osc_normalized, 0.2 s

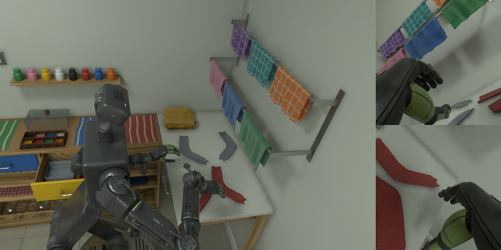R 481 -105 293, 9 2 -100, 98 17 9, 96, tips 15 -12 123, 21 106 124, 4 106 125, -13 107 122, -28 104 102. L 376 207 272, 90 0 -43, -43 1 -90, 40, tips 15 -19 124, 21 -74 126, 4 -74 125, -12 -75 122, -28 -77 109. Base. Camera 68 -898 1383, 25 76 -60, 97 -24 10

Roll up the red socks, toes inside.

[0.052, 0.008, -0.008, 0.000, 0.014, 0.013, -0.99, 0.001, 0.029, 0.010, 0.000, -0.020, 0.007, 0.000, -0.019, 0.000, 0.000, -0.025, 0.000, 0.000, -0.018, 0.012, 0.051, -0.002, -0.001, 0.000, 0.091, 0.001, 0.16, 0.000, 0.000, 0.000, 0.000, 0.000, 0.000, 0.000, 0.000, 0.000, 0.000, 0.000, 0.000, 0.000, 0.000, 0.000, 0.000, 0.000, 0.000]
